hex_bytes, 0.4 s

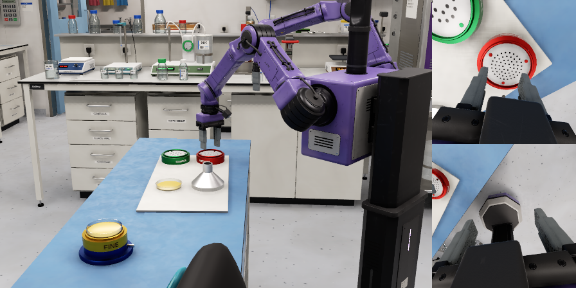R 191 338 1944, 0 100 0, 70 0 71, 94. L -25 533 1799, 0 100 -1, 83 0 56, 50. Camera 606, 0 28 96, 100 1 0

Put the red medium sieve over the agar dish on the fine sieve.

8007FF80080080080000081B81981B8037FC7E9769
